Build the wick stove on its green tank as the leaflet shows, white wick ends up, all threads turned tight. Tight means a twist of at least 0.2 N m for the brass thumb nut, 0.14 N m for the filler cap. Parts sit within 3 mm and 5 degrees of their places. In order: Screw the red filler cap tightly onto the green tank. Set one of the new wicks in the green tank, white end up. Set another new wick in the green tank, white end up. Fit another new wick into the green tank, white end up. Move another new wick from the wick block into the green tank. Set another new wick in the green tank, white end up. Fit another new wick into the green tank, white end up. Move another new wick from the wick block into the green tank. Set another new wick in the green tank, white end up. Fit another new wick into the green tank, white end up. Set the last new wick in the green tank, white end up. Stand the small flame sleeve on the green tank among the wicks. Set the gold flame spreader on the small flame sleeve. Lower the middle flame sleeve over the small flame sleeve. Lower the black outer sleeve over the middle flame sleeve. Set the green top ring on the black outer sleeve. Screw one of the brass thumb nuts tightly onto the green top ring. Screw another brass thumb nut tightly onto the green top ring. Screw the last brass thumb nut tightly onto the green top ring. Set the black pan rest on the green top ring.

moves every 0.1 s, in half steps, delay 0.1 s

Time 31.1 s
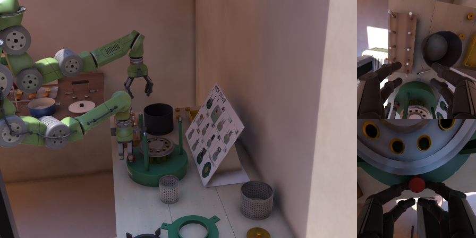C529 R443738604500600500516500401037t518474647i518527647m482512644r482488644e390675548 L451703682500600500596500529059t518537647i518462646m482462646r482538646e386648641

R505500486500410500500t501507500i500492500
R505500486500422500500t500510500i500489500
R501498494500482500500t500505500i500496500
R494498505500548500500t500503499i500496499m500496499r500504499
R491500509500584500500t500510496i500487496m500488496r500512496
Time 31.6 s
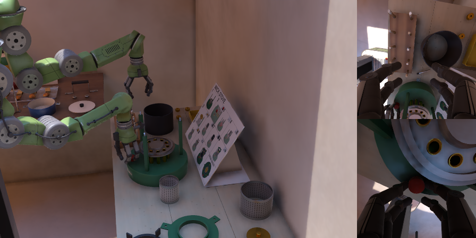C529 R444738602500600500560500420029t518478647i518524647m482517646r482483646e389674547 L452703682500600500596500529059t518537647i518462646m482462646r482538646e386648641

R493500510502590499500t500515493i500478491m500481491r500519491
R495498511502590499500t500516494i500476491m500482492r500518492
R497498512500590500500t500512496i500483494m500492497r500508497
R498498511500590500500t500504499i500494499m500500501r500500501
R500496510500578500500t500499501i500501501m500504502r500496502
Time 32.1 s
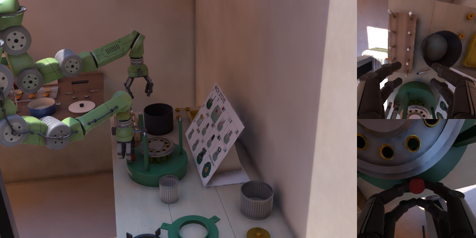C529 R443738605500600500484500401027t519479646i518523646m482506642r482494642e390676549 L452703682500600500596500529059t518537647i518462646m482462646r482538646e386648641

R498496501500518500500t500498500i500502500m500505501r500495501
R496498491500452500500t500498500i500502500m500505501r500495501
R495498484502416499500t500498499i500502499m500505500r500495500
R497500482502410499500t500495500i500505500m500509501r500491501
R501498484500410500500i500505500m500514502r500487502
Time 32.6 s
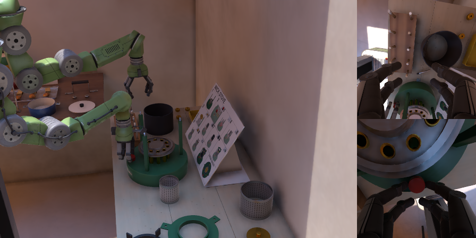C529 R443738605500600500501500400034t519476647i518526647m482512644r482487644e390676548 L452703682500600500596500529059t518537647i518462646m482462646r482538646e386648641

R504498485500410500500t500503500i500496500m500503503r500497503
R505498486500410500500i500489500m500499502r500501502
R503500488500422500500t500505500i500489500m500497501r500503501
R499498496500484500500t500505500i500498500m500498500r500502500
R494500505500548500500t500504499i500494498m500495498r500505498
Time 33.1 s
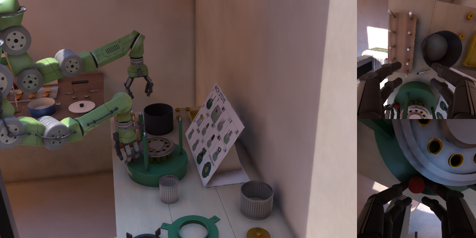C529 R444738602500600500567500426030t519477647i518523648m482518647r482482647e389674547 L452703682500600500596500529059t518537647i518462646m482462646r482538646e386648641

R493500510500582500500t500510496i500485494m500486495r500514495
R493500510500590500500t500515494i500476490m500479491r500521491
R495498511500590500500t500515494i500475490m500482492r500518492
R497498512500590500500t500511496i500481493m500492496r500508496
R498498511500590500500t500504499i500494499m500499500r500501500
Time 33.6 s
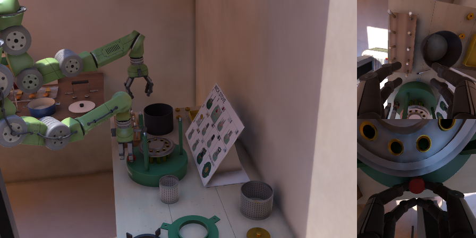C529 R443738605500600500500500400027t518479646i518522646m482506642r482494642e390676548 L452703682500600500596500529059t518537647i518462646m482462646r482538646e386648641

R500496510502578499500t500499500i500501500m500504501r500496501
R498498501502518499500t500499500i500502500m500505501r500495501
R496498491500452500500t500498500i500502500m500505501r500495501
R495498486500418500500t500497500i500502500m500504501r500496501
R498498484500410500500t500494500i500505500m500509501r500491501
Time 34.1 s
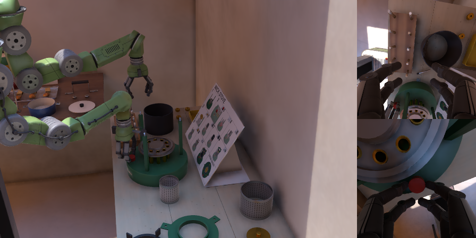C529 R443738605500600500492500400033t518476647i518525647m482511644r482489644e390676549 L452703682500600500596500529059t518537647i518462646m482462646r482538646e386648641

R501498484500410500500i500505500m500514502r500486502
R503500483500410500500t500504500i500496500m500504503r500496503
R504500485500410500500t500509500i500490500
R505498486500416500500t500510500i500489500m500497501r500503501
R503498490500446500500t500505500i500498500m500498500r500503500
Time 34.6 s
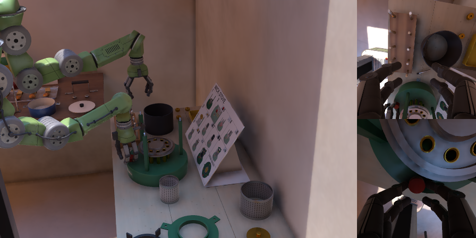C529 R443738602500600500560500420029t519478647i518524647m482519647r482481647e389675547 L452703682500600500596500529059t518537647i518462646m482462646r482538646e386648641

Rt500505498i500491497m500492497r500508497
Rt500511495i500482492m500484493r500516493
Rt500515494i500475490m500479491r500520491
R499498498500506500500t500517493i500475489m500483492r500516492
R495496504500536500500t500518493i500474489m500487494r500513494
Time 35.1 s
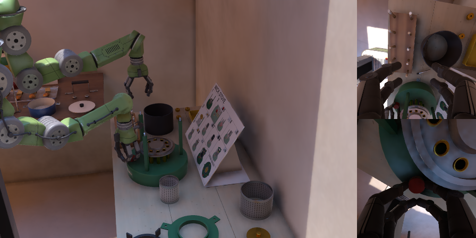C529 R444738601500600500572500431026t519479646i518522647m482506642r482494642e389674546 L452703682500600500596500529059t518537647i518462646m482462646r482538646e386648641

R493496508500568497500m500488494r500512494
R493498510500586497500t500517493i500475490m500489495
R494496512502590499500r500511495
R495496511500590500500
R498496511500590500500t500512495i500482493m500492496r500508496
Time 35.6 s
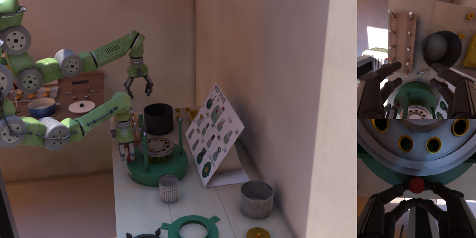C529 R443738604500600500516500401026t518479646i518522647m482505642r482494642e389676548 L452703682500600500596500529059t518537647i518462646m482462646r482538646e386648641

R499498513500590500500t500504499i500493498m500497499r500503499
R500496510502578499500t501500500i500501500m500501500r500499500
R493498500500518500500t500498500m500501500r500499500
R493498490500454500500t500498500i500501500m500502500r500498500
R494498485500418500500t500498500i500501500m500502500r500498500
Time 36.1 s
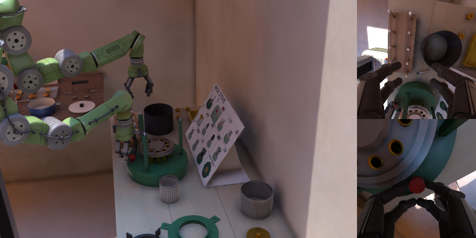C529 R443738606500600500470500405031t518477647i518524647m482507643r482492642e390676550 L452703682500600500596500529059t518537647i518462646m482462646r482538646e386648641

R498498484500410500500t500495500i500505500m500508501r500492501
R501500484500410500500t500493500i500507500m500516503r500485503
R504500485500412500500t500503500i500496500m500507504r500493504
R504500485500410500500t500507500i500493500m500503503
R505498486500416500500t500511500i500488499
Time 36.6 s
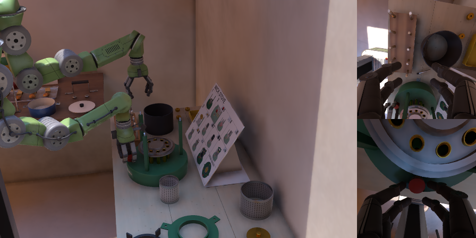C529 R443738603500600500547500412036t518475647i518527647m482519646r482481646e389675547 L452703682500600500596500529059t518537647i518462646m482462646r482538646e386648641

R503498490500446500500t500507498i500488497m500489497r500511497
Rt500516493i500474489m500475489r500525489
Rt500521490i500468485m500471485r500529485
Ri500469486m500480489r500520489
R498496497500502500500t500521492m500482491r500518491
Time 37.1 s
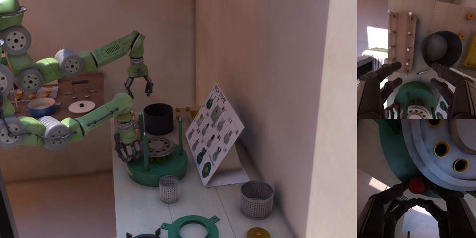C529 R444738602500600500572500431026t519480646i518522646m482505642r482495642e389675547 L452703682500600500596500529059t518537647i518462646m482462646r482538646e386648641

R496496498500516500500t499520492i500471488m500484492r500516492
R494496502500530500500t499517494i500475490m500487494r500513494
R494498502502538499500t500518493i500474490m500486493r500514493
R494498502502540499500t500517494i500475490m500487494r500513494
R494498502500542500500t501516494i500477491m500488494r500511494
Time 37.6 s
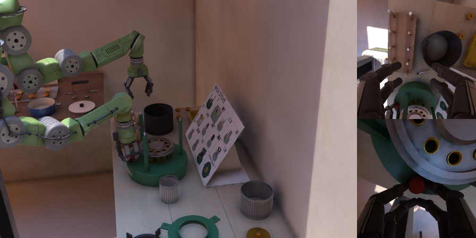C529 R444738602500600500557500418026t518479646i518522646m482506643r482495643e389675547 L452703682500600500596500529059t518537647i518462646m482462646r482538646e386648641

R495496504500540500500t501515495i500478492m500489495r500510495
R497496502500530500500t501514495i500479493m500490496r500509496
R496496501502520499500i500480493m500491496
R496498501502516499500t501513495m500492496r500508496
R497498500500514500500t501512496i500481494m500493497r500507497
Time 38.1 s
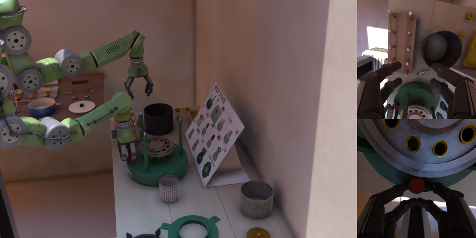C529 R443738603500600500532500405027t518479646i518522647m482506643r482494643e389676547 L452703682500600500596500529059t518537647i518462646m482462646r482538646e386648641

R497496500500514500500i500482494m500494497r500506497
R496498501500516500500t501511496i500483494
R496498501500526500500
R497498502500534500500m500495498r500505498
R495498504500540500500
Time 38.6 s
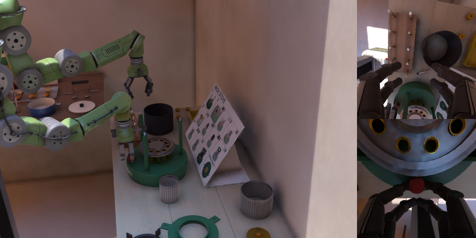C529 R443738604500600500517500401027t518479647i518522647m482506643r482494643e389676548 L452703682500600500596500529059t518537647i518462646m482462646r482538646e386648641

R495498504500538500500
R494498502500524500500
R496496501502510499500
hold
hold
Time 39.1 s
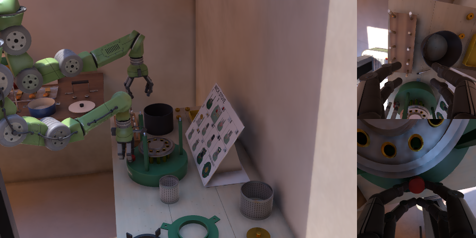C529 R443738605500600500496500400027t518479647i518522647m482506643r482494643e390676548 L452703682500600500596500529059t518537647i518462646m482462646r482538646e386648641

R497498500t500508497i500488496m500496498r500504498 L498510487500492500500t500497500i500503500m500503500r500497500
Rt500503499i500496499m500499499r500501499 L497524472500482500500t500492500i500508500m500508500r500492500
Rt500499500i500501500m500501500r500499500 L497542452500468500500t500488500i500512500m500512500r500488500
R498494497t500498500m500501500r500499500 L498556437500456500500t500488500i500512500m500512500r500488500
R498482497t500498500i500501500m500502500r500498500 L499568427500450500500t500488500i500512500m500512500r500488500
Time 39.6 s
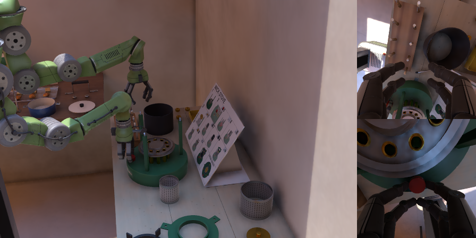C529 R443738605500600500496500400031t518478647i518525647m482507644r482493643e389676548 L452711674500600500588500548037t518526647i518473647m482473647r482528647e384654637

R499464496500502500500t500497500i500501500m500503500r500497500 L499572424500448500500t500497499i500505499m500505499r500495499
R499438486500506500500t500495500i500505500m500508501r500492501 L497570425499448498500t500488496i500518494m500518494r500482494
R502420472500514500500t500490500i500509499m500519502r500481502 L496566434499452498500t500498500i500503500m500503500r500497500
R503416453500524500500t500493500i500507499m500519502r500481502 L497552452500468500500t500493499i500509498m500509498r500491498
R504426435498534501500t500497500i500502500r500485502 L498536474500482500500t500486494i500519492m500519492r500481492
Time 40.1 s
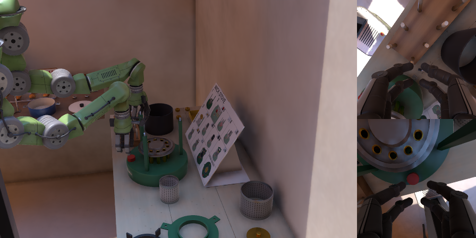C529 R443724602501600501489501401044t518470647i518531647m482520645r482481645e389674547 L451728658500600500562500578015t518516645i518485644m482485644r482515644e380665630

R504452418498544501500m500508501e488484459 L499518488t500502501i500496502m500496502r500504502e500510497
R506476406498550501500i500499500 Lt500507503i500491504m500491504r500509504
R506494396498556501500
R509502394498558501500r500499500
R518502395498558501500
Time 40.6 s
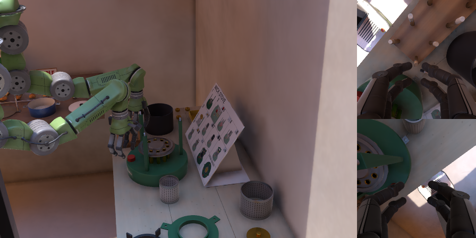C529 R444716579500600501449501414046t518469647i518531647m482531646r482470646e384672536 L451731656500600499558501581019t518518646i518483646m482483646r482517646e379668629

R530504402498558501500
R548504413497560500500 L499498498
R565504423497560500500
R576504427497558500500
R577504429500556500500
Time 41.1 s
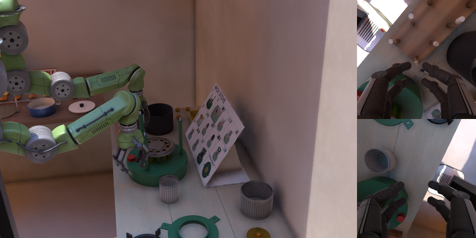C529 R456717557500600500412500452046t518469647i518531647m482531646r482469646e386674529 L451731656500600500558500581020t518518647i518482647m482482647r482518647e379668629

R575504433499556498500
R568504438499552498500
R553502451499540498500
R535500467499526498500
R515498484499514498500
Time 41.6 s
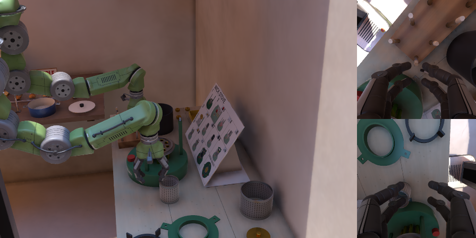C529 R475718541499600500400499496046t518469647i518531647m482531646r482469646e401673526 L452731656500600500558500581020t518518647i518482647m482482647r482518647e379668629

hold
hold
R497498500
hold
hold
R500500500
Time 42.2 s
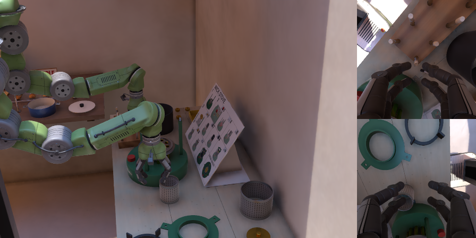C529 R475718540500600500400500498046t518469647i518531647m482531646r482469646e401673526 L451731656500600500558500581020t518518647i518482647m482482647r482518647e379668629

R498502501
hold
hold
hold
L499510498
L499520496t500497500i500503500m500503500r500497500
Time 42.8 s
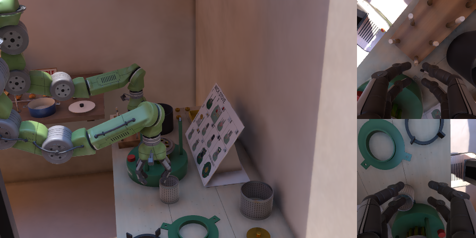C529 R475718540500600500400500498046t518469647i518531647m482531646r482469646e401673526 L451731656500600500558500581020t518518647i518482647m482482647r482518647e379668629

R499498498 L499524496t500495500i500505500m500505500r500495500
L499520498t500495500i500505500m500505500r500495500
L497514500t500495500i500505500m500505500r500495500
L497506500t500499499i500502499m500502499r500498499
Lt500495498i500507497m500507497r500493497
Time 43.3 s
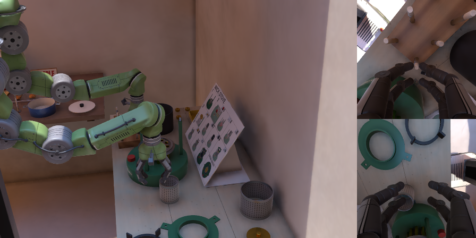C529 R476718540500600500400500498046t518469647i518531647m482531646r482469646e401673526 L452737655500600500558501581009t518512647i518487647m482487647r482513647e379670628

Lt500492497i500512495m500512495r500488495
Lt500489496i500515494m500514494r500486494
Lm500510496r500490496
hold
hold
L497482500
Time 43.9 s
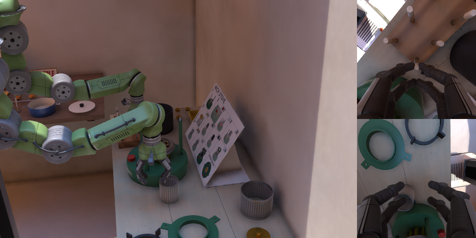C529 R475718540500600500400500498046t518469647i518531647m482531646r482469646e401673526 L452737655500600500558500581005t518510646i518490646m482494644r482506644e379670628

L499460498502498499500
L506440495502496499500
L519432486500492500500
L543434474500482500500
L565442463500472500500
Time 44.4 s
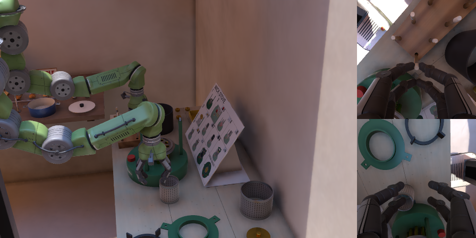C529 R475718540500600500400500498046t518469647i518531647m482531646r482469646e401673526 L453726654501600500556500583005t518510646i518490646m482494644r482506644e380666628

L577448453498466501500
L578446448498464501500
L558444433500462500500
L532442418500460500500
L503448406499462498500
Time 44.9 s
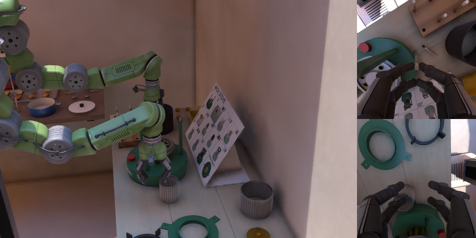C529 R476718540500600500400500498046t518469647i518531647m482531646r482469646e401673526 L472712642499600500529500596005t518510646i518490646m482494644r482506644e396657626

L488454402499464498500
L482472414500468500500
L486488433500474500500
L492512459498484501500
L496526481
